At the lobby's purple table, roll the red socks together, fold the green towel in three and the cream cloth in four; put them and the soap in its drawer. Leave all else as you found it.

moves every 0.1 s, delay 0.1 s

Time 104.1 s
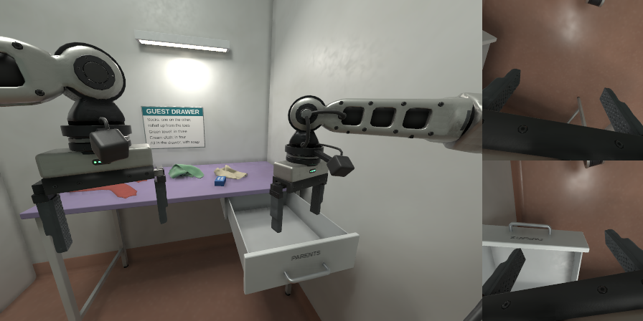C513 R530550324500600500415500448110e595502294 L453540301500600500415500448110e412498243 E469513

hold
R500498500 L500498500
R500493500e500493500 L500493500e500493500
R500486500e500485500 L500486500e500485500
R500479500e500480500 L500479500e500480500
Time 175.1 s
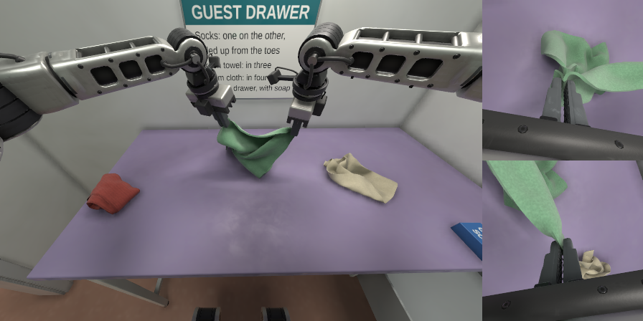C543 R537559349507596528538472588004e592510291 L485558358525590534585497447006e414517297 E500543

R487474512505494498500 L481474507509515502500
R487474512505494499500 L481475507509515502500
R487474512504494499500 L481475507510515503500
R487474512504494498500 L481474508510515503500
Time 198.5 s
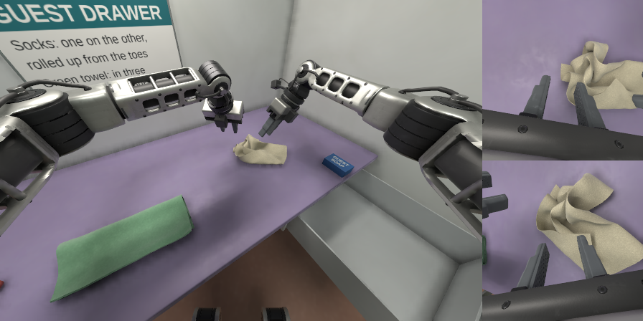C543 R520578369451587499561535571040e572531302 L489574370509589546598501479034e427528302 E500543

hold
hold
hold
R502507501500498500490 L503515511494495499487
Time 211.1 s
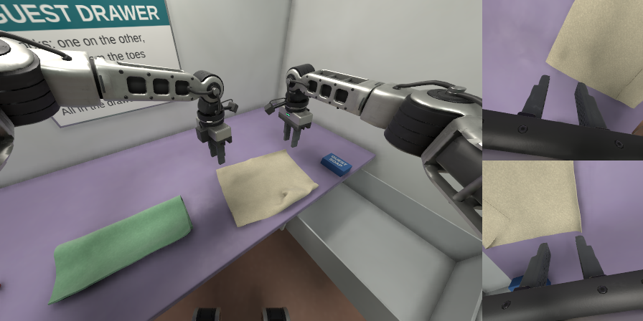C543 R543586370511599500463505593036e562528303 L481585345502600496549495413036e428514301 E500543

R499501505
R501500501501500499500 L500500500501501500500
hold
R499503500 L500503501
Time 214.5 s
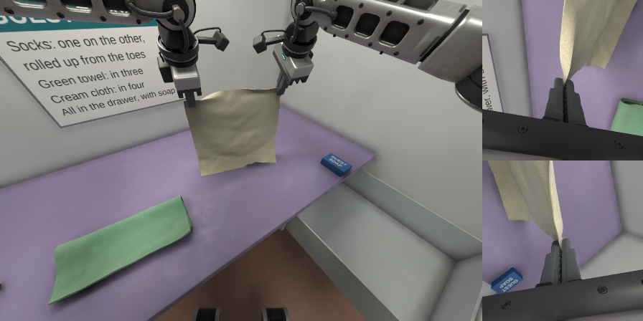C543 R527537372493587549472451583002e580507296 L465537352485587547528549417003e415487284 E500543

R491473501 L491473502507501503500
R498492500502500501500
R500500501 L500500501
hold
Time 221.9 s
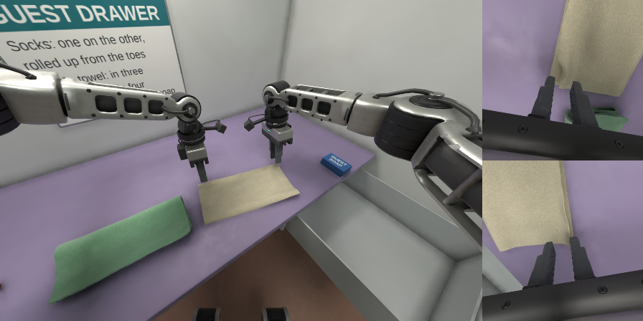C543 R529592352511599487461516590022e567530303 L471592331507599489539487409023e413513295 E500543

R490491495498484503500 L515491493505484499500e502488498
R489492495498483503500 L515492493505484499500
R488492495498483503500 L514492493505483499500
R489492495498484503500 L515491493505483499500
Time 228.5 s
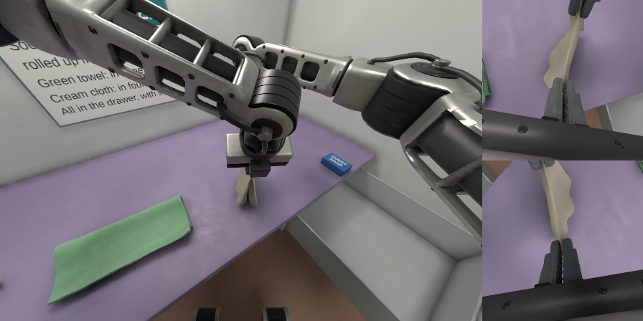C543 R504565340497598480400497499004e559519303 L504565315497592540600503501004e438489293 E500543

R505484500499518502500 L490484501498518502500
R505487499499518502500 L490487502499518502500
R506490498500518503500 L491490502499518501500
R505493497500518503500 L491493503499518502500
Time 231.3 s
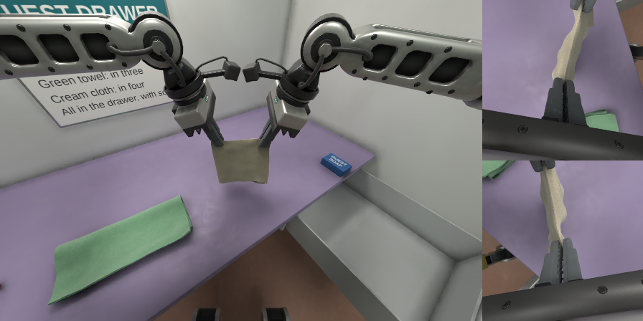C543 R512557327469594517499482598004e595515290 L487556327530594516500517401004e404505288 E500543

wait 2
B500500497
B500500490
B500500481
B500500471
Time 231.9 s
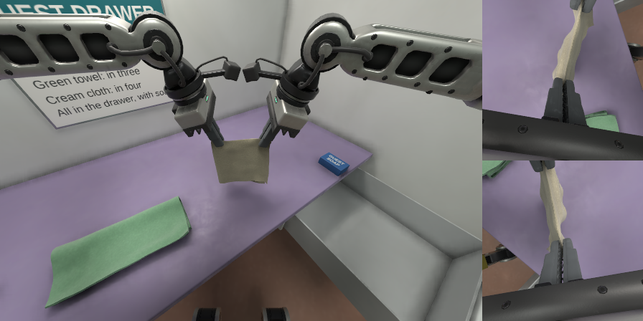C543 R512557327469594517499482598004e595515291 L487556327530594516500517401004e404505288 E500543

B500500462
R501500500 B500500454
B500500447
L501500501 B500500440
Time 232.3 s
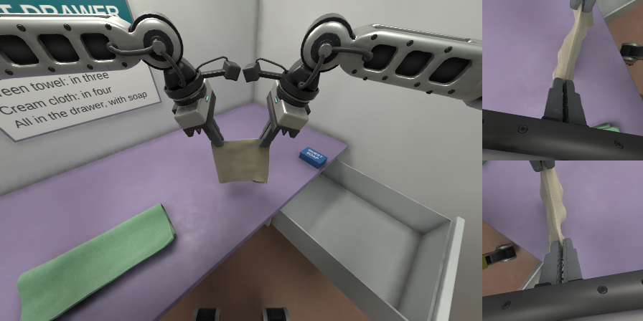C543 R513557327469594517499482598004e596515290 L487556327530594516500517401004e405505288 E500543

R501500500 B500500434
R501499500500501500500 B500500429
R501499500 B500500425
L500500499501501501500 B500500423
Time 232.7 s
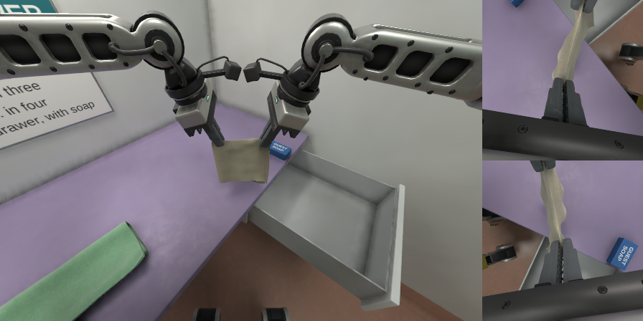C543 R513557327469594517500482598004e596515290 L487556327530594516500517401004e405505289 E500543

B500500422
B500500421
B500500422
B500500425
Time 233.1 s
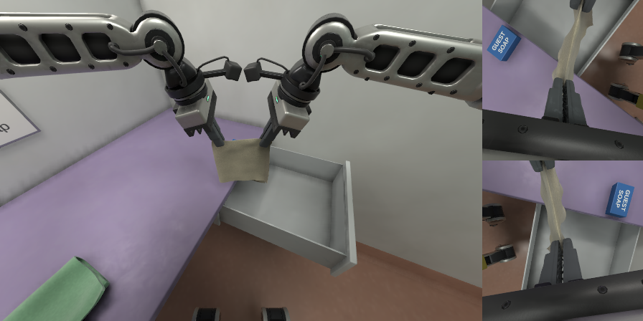C543 R513557327469593517500482598004e596515290 L487556327530594516500517401004e405505289 E500543

B500500429
B500500433
B500500438
B500500444
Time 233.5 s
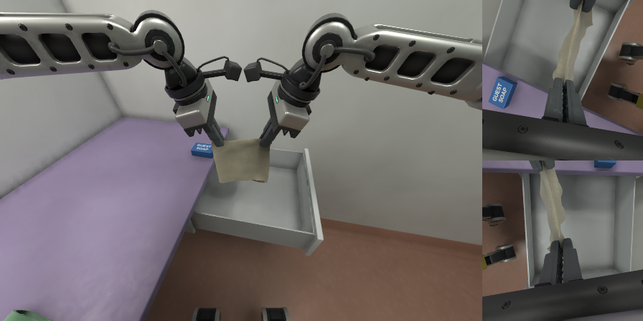C543 R513557327469593517500482598004e596515290 L487556327530594516500517401004e405505289 E500543

L499501500 B500500452
L499501500500500500500 B500500460
R499500500 B500500469
L499500500 B500500478
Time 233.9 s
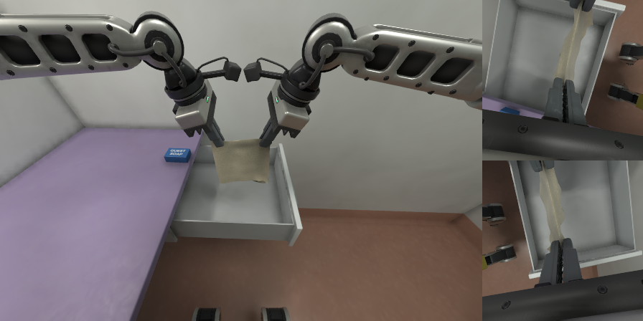C543 R513557327469593517500482598004e596515290 L487557327530594516500517401004e405506289 E500543

B500500488
R499500500499500499500 L498500500
hold
L500500500
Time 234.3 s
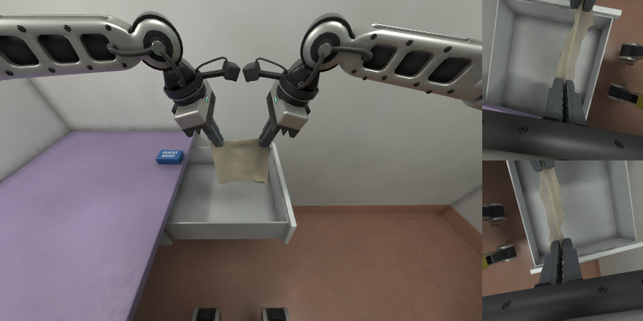C543 R512557327469594516499483598004e595515290 L486557327530594516500517401004e404506288 E500543

hold
hold
hold
L500500500500500500500
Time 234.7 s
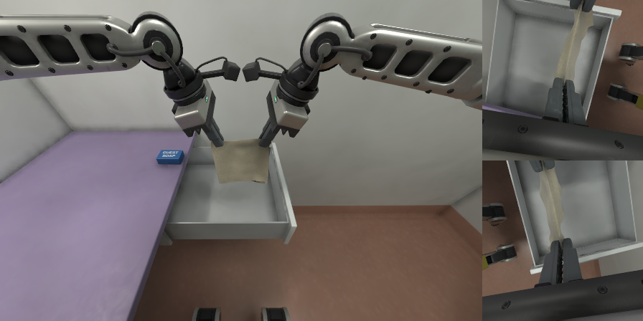C543 R512557327469594516500483598004e595515290 L487557327530594516500517401004e404506288 E500543

hold
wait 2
R501511520503501498500 L501511520504501499500
R501522539507501496500 L501522539507501498500
R501527546508502495500 L501527546508501498500
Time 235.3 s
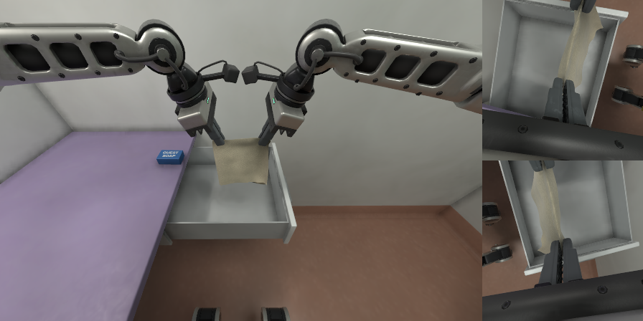C542 R513560334471594520500479598004e594515292 L487560333532593519500520402004e405507290 E500543

R502525545509502495500 L502526546509501498500
R502526543509501495500 L502527544509501498500
R501529542509501495500 L501529542509500498500
R501533539509501496500 L501533539509500498500e512519509
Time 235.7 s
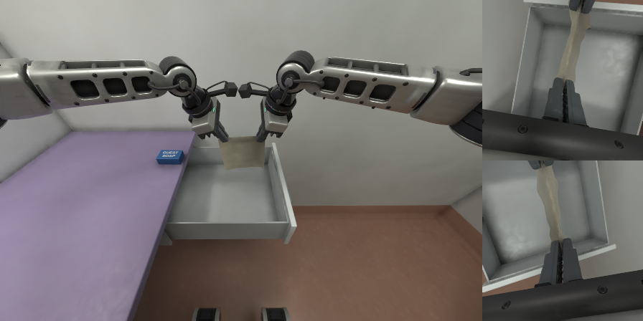C543 R514573355479592532500467594004e585522297 L488573355537588531500534406004e410519295 E500543

R500535535510501497500 L501536536509500499500e513519508
R500539532510501498500 L501539532509500500500
R500543528510500499500 L501542527509500501500
R500543520510500500500 L501542520509499501500
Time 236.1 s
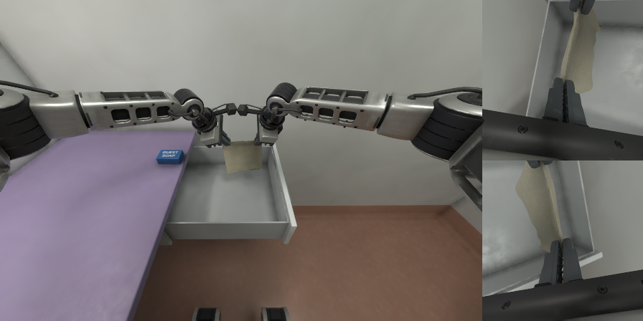C543 R514590370481588544500455589004e579531299 L488590369538582542500546411004e416528298 E500543

R499542511508500500500 L500541511508499501500
R499538496503500499500e498516498 L500538497502500501500
R499534482498500499500e502511497 L500535483497500500500
R499531470495499500500e507509496 L500531471494499500500
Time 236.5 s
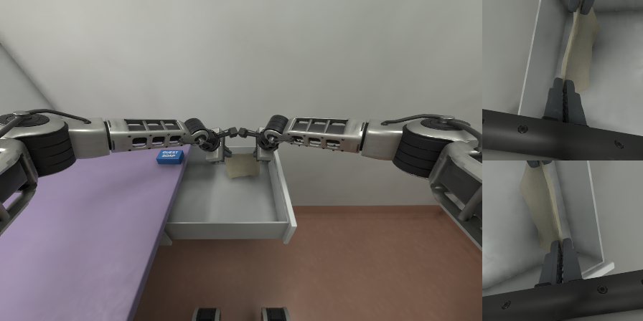C543 R514608369481586548501451587004e578539299 L488608369539580546500550413004e417537298 E500543

R499529463493500500500e509510495 L499529464492499501500
R500529460490500499500 L499529461488500501500
R500528461487500499500 L500529461485500501500
R500528462485499499500 L500529462483499501500
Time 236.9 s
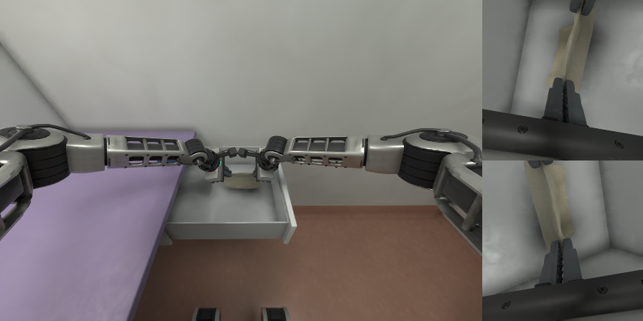C543 R514620352481592534501466594004e581544297 L488620352538586533500536407004e414541296 E500543

R500527465485499499500 L500527464483499501500
R499525468486500500500 L500525467484500501500
R500523470486500500500 L500524469484500501500
R500522472486500499500 L500523471485500501500
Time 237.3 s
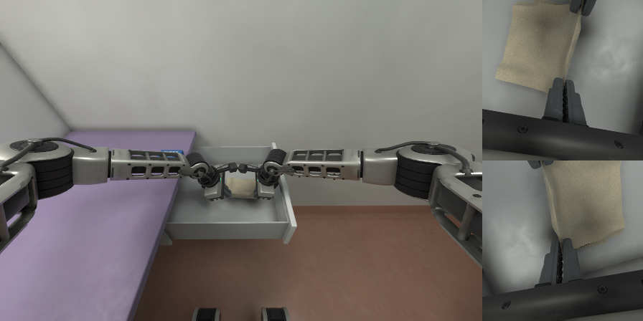C543 R514632337480597512501488599004e581549296 L488632337538592512500513401004e414547295 E500543

R500520474487499499523 L500521474486500501524
R500512484492499500500 L501513484491501501500
hold
L500500500499500501500
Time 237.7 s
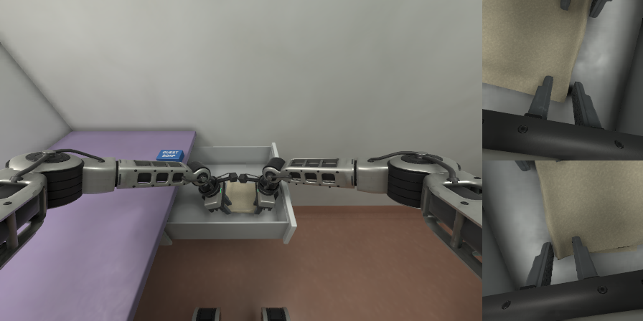C543 R514638330480598499500501600027e579553295 L488637330538592500500501400028e416551294 E500543

R500496500 L500496500
R500477499 L500477499e494481503
R500456498 L499457498
R501447498 L498448497
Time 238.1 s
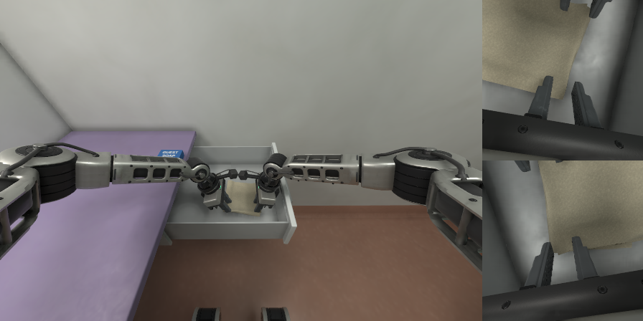C543 R514630330480598500500501600027e581551295 L488630330538592501500501400028e414548294 E500543

R503447497501500499500 L497448497500500501500
R505448498e513470500 L496447498
R506449498501500500500e513472498 L495448497501500500500
R508452497502500500500e515475495 L492451497501500500500
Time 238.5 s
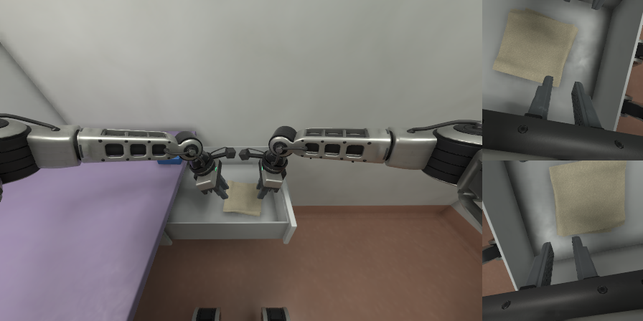C543 R516604329481598502500498600027e589535295 L486604329538593502500502400028e406532293 E500543

R511457495501500500540e516477493 L488456496501499501540
R516464492500504500540 L483464495500496501540
R521471489500509500540 L478471494499492502540
R527479487500514500531 L472479493497489503540
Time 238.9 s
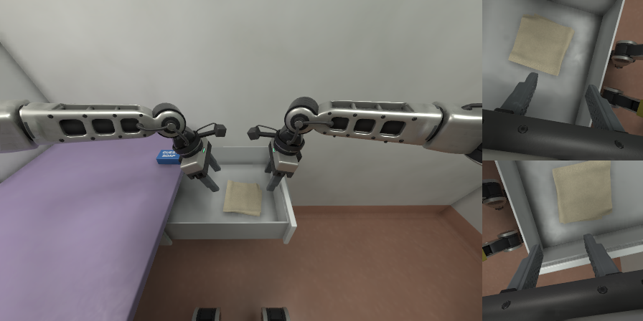C543 R523587325481598504507497600067e598527290 L479588326536593505507503400068e398523288 E500543

R531485484500516500500 L467485492496486503540
R534490482500517500500 L463491492496484504540
R536492482499518500500 L461494491496484504540e478493476
R537494481499518501500 L461495490496484504516e478493474
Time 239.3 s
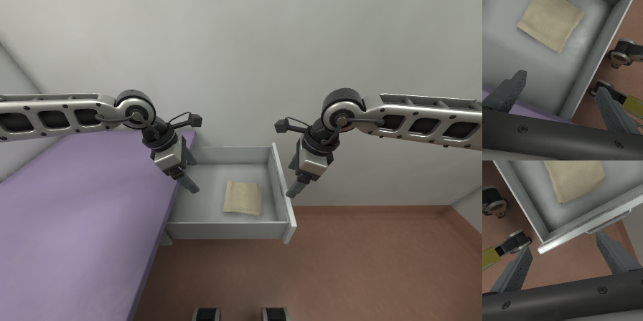C543 R538582317482598510533497594088e611524278 L463583323530595507530498405108e388520278 E500543

R537495480499518501500 L461494490497485504500
R537494480499518500500 L460494491496485504500
R537494481500517500500 L460495491496484504500
R537494481500517500500 L461495491496484504500
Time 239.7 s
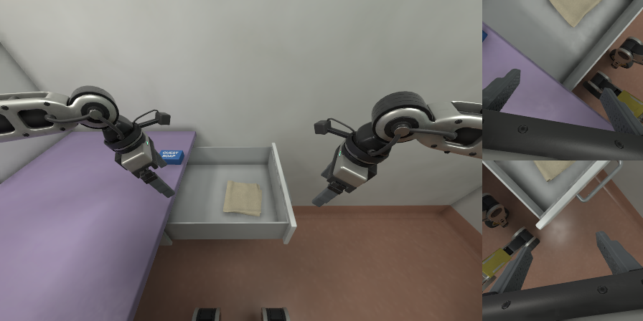C543 R554580309484598514557498582088e623525260 L445580318522597508552495415110e379519266 E500543

R538494481499518500500 L461494491496484504500
R537494481499518500500 L460494491497484504500
R537494481499518500500 L460494490497484504500
R537493481499517500500 L460494490496485504500
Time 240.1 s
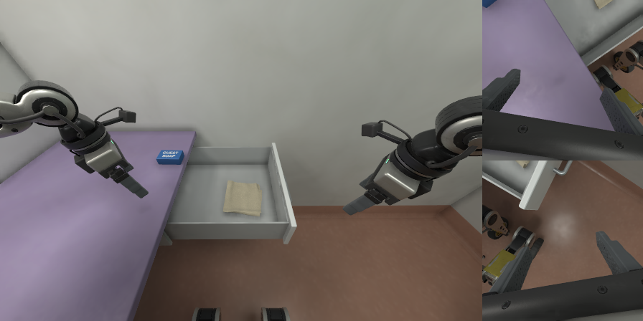C543 R571577300488598517578499563088e629527240 L427578314515599508572495431110e374521254 E500543

R537493481500517500500 L460495491496485505500
R537494481500518500500 L461495491496484505500
R537494481499518500500e496510459 L461494491496484504500
R537494481499518500500 L460494491497484504500
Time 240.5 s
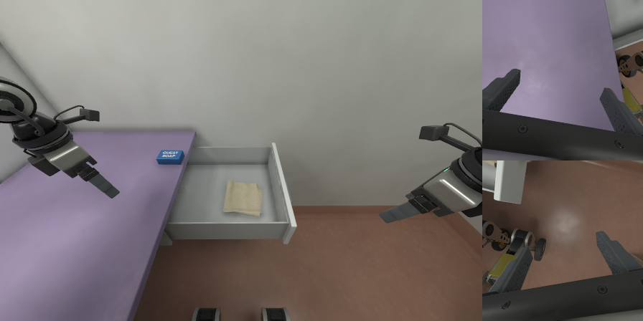C543 R588574291492598520592499539088e629530219 L410575310507600505587496450110e371524244 E500543

R537494481500518500500 L460494491497484504500
R537494480500518500500 L461495490496485504500
R535494482499516500500 L463495491496486504500
R521497489499510500500 L477497495498491503500
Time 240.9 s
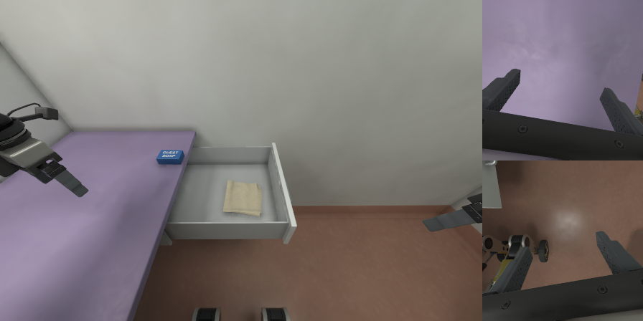C543 R602571284497598521599500516088e626532207 L394573306502600501595499470110e370526239 E500543

L493499499499497501500
hold
R500500501
hold
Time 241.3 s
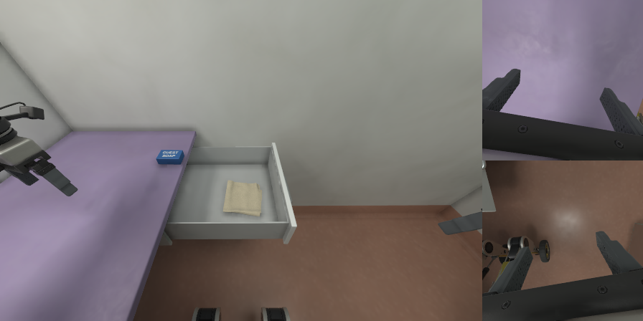C543 R605571282498598521599500510088e624533202 L390572306500600500597500475110e370526237 E500543

B500500504
B500500510
B500500518
B500500525
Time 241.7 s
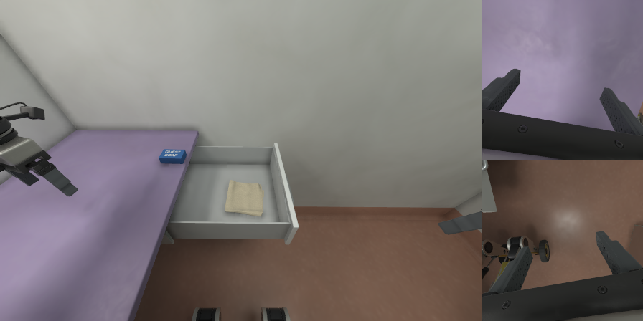C543 R605571282498598521599500511088e624533203 L390572306500600500597500475110e370526237 E500543

L499500499 B500500532
R499500501 B500500538
B500500544
B500500550
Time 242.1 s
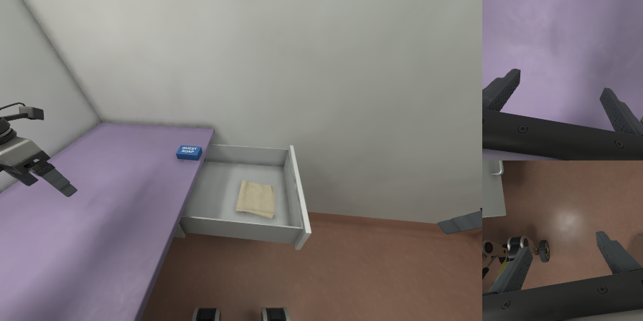C543 R605571282498598521599500511088e625533203 L390572305500600500597500475110e370526237 E500543

B500500556
B500500561
L500501499 B500500565
B500500570
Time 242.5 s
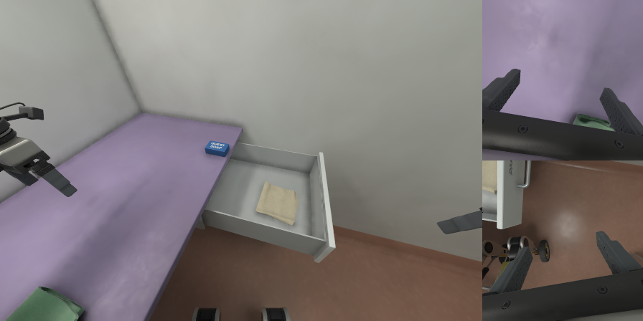C543 R605571282498598520599500511088e625533203 L390572305500600500597500475110e370526237 E500543

B500500573
B500500576
B500500578
L499500500500499500500 B500500580
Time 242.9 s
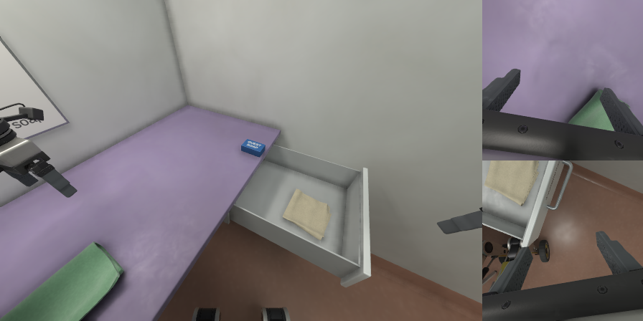C543 R605571282498598520599500511088e625533203 L390572305500600500597500475110e370526236 E500543

R500500501 B500500582
B500500582
B500500581
B500500580
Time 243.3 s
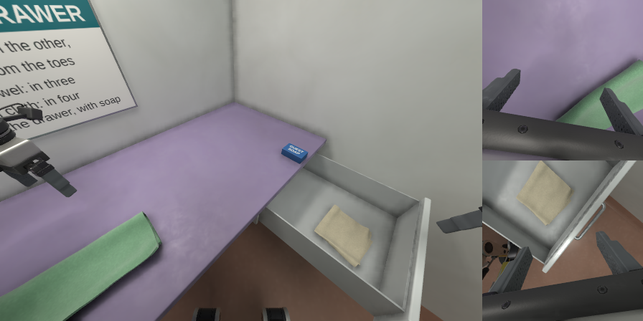C543 R605571283498598520599500511088e625533203 L390572305500600500597500476110e370526236 E500543

B500500579
B500500577
B500500575
B500500571
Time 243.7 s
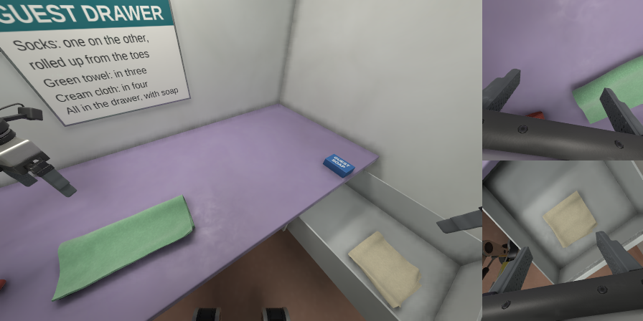C543 R605571282498598520599500511088e625533203 L390572305500600500597500476110e370526236 E500543

B500500567
R500500499 B500500563
L501500500 B500500558
B500500552
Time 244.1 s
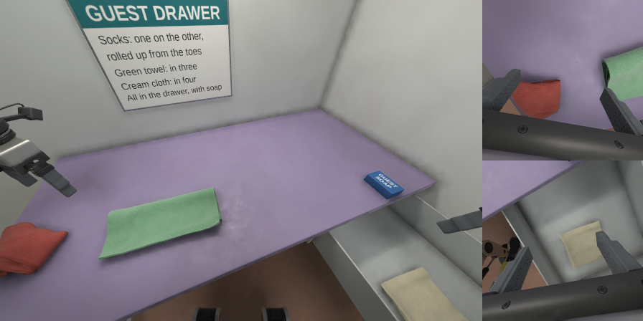C543 R605571282498598520599500511088e625533203 L390572305500600500597500476110e370526236 E500543

B500500546
B500500540
L500500501 B500500534
B500500527
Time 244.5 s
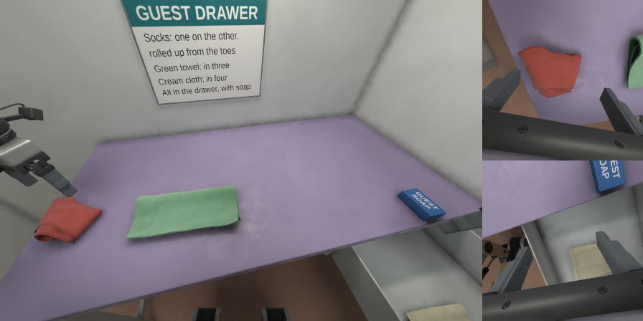C543 R605571282498598520599500511088e625533203 L390572305500600500597500476110e370526237 E500543

R501500499 L501500500500501500500 B500500520
B500500513
L500499501
hold
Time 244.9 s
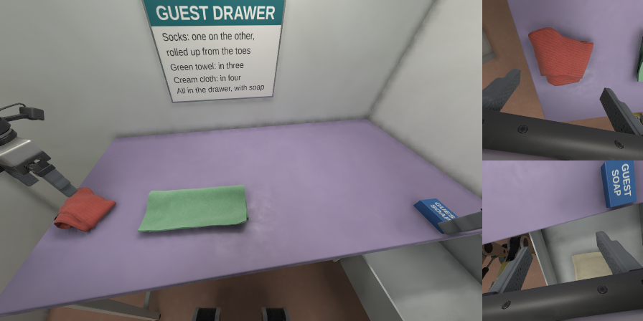C543 R605571282498598521599500511088e625533203 L390572305500600500597500475110e370526237 E500543

hold
hold
R518506512 L501517496500494500500
R536513524 L502534493500488500500
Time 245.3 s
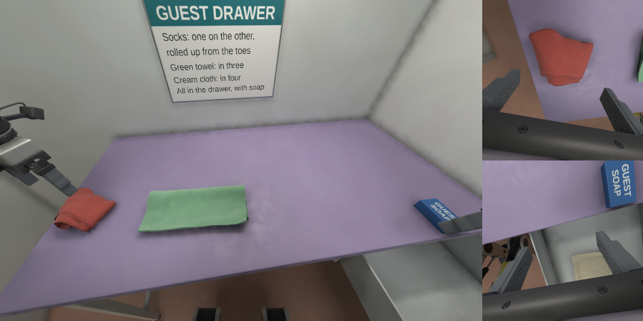C543 R606571283498598521599500511088e625533203 L391573306500600500597500476110e370526237 E500543

R541517526 L502538494500487500500
R539518524 L502536495500489500500
R534521521 L501534496500493500500
R530524519 L500532498
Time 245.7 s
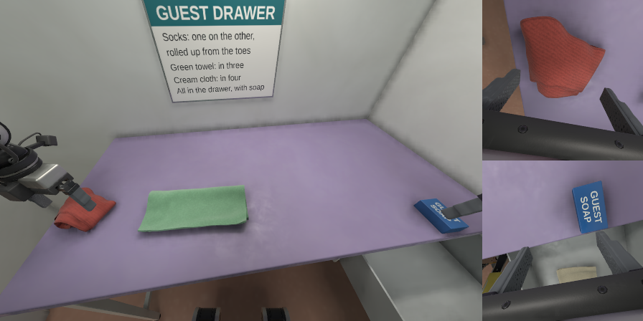C543 R625580295497598520599500511088e627530212 L391591302500600500600500494110e369528234 E500543

R527525518 L500531499
R524524515 L500528500
R514515509 L500517500
R505505503
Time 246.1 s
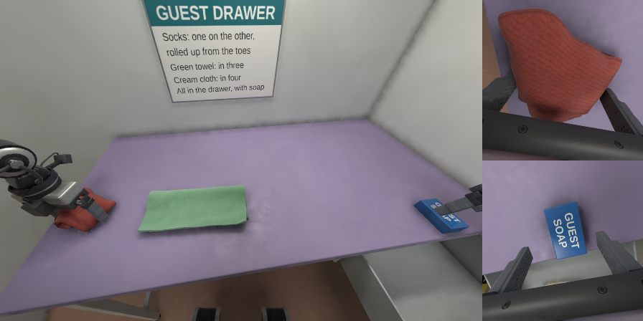C543 R635589301498598520599500511088e629529218 L391603302500600500600500494110e370529236 E500543

hold
L500499500500500500460
L500500500500500500460
L500500500500500500490
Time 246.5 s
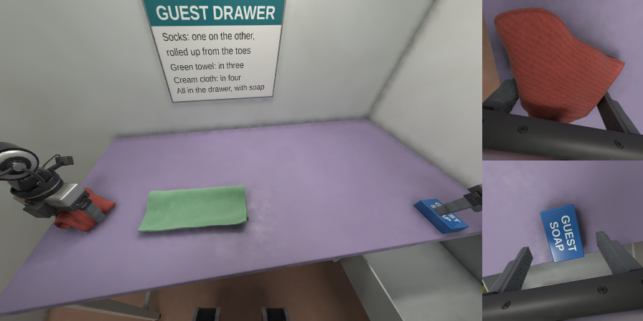C543 R635589301498598521599500511088e629529218 L391603302500600500600500494077e370529236 E500543

L500500500500500500490
L500500500500500500490
L500500500500500500490
L500500500500500500490
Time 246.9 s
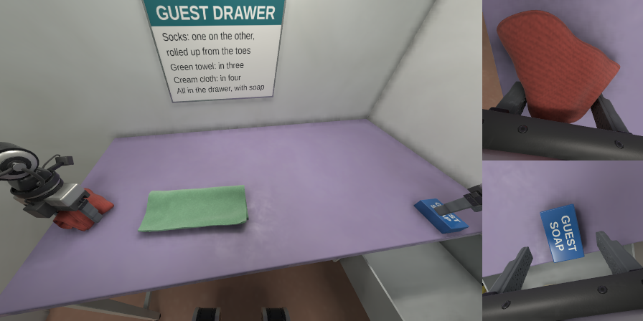C543 R635589301498598521599500511088e629529218 L391603302500600500600500494071e370529236 E500543

L500500500500500500490
L500500500500500500490
L500500500500500500490
L500500500500500500490
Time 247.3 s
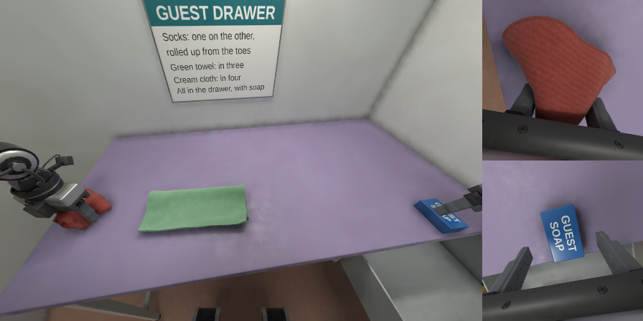C543 R635589301498598521599500511088e629529218 L391603302500600500600500494052e370529236 E500543

L500500500500500500490
L500500500500500500490
L500500500500500500490
L500500500500500500490
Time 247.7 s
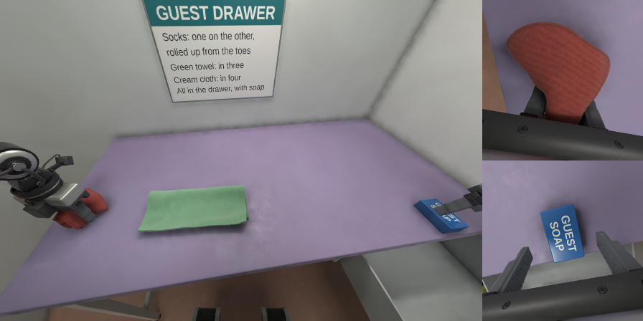C543 R635589301498598521599500511088e629529218 L391603302500600500600500494032e370529236 E500543

L500500500500500500490
L500500500500500500490
L500500500500500500490
L500501500500500500490
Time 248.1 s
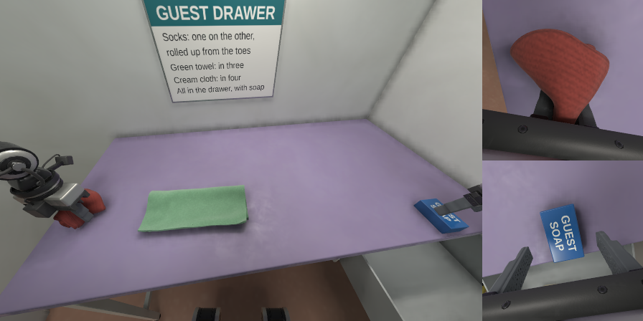C543 R635589301498598521599500511088e629529218 L391602302500600500600500494019e370529236 E500543

L500501500500500500491
L500501500500500500491
L500501500500500500491
L500501500500500500491
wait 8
R500500500500500500486 L500498500
R500503502 L500489500
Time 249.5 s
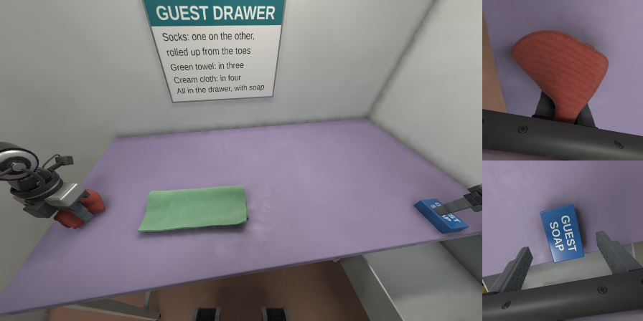C543 R635589301498598521599500511088e629529218 L391602302500600500600500494017e370529236 E500543

R500506504500499500500 L500478500
R500508504 L500473500
R500509504500499500500 L499472500
R500512503 L500470500
